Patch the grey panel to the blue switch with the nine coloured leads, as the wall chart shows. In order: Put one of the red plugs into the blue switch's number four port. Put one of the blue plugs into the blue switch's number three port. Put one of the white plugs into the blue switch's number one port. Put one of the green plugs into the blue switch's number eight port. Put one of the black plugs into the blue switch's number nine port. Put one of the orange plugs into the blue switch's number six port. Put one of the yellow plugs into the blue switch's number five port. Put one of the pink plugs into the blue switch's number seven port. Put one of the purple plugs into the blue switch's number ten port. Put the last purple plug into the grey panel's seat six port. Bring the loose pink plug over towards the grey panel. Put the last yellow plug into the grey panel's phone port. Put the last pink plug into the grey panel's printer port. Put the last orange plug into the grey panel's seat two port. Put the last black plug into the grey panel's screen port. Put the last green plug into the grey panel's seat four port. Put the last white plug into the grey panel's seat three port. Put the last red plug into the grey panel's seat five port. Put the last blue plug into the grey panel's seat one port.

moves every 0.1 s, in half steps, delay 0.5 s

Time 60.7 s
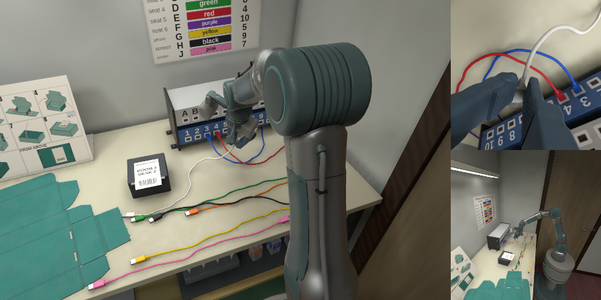C543 R500660433494593536414476545012e524551330

R439518510500462502500
R443524513500462502500
R449530515500460504500
R454532515500462504500
R465532515500470502500
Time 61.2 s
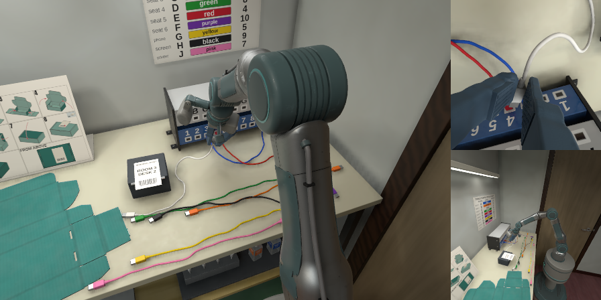C543 R481661435479592532404474511012e519554335

R474528514500478502500
R482518517502486502500
R489510518
R497504512500498500500
hold
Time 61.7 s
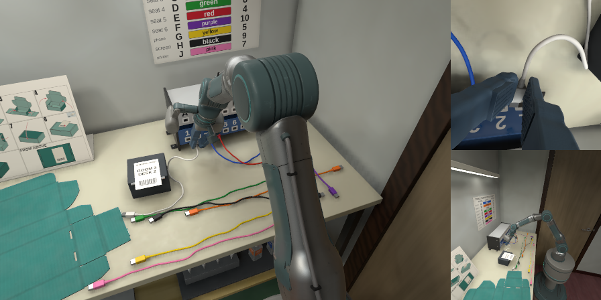C543 R466669439467592522407472477012e514562346

hold
R501496498
hold
R500496500499498502500
R499494504496496505500
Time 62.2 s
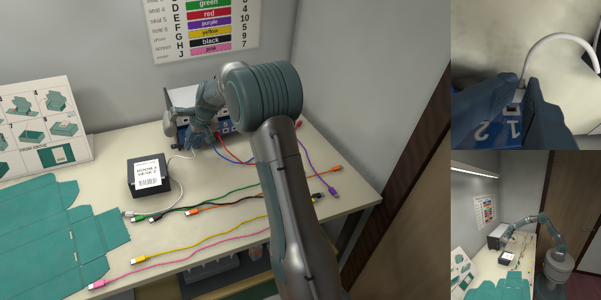C543 R461674443464592518410472466012e512568353

R498494506
R498496506
R498498506
R498498506
hold
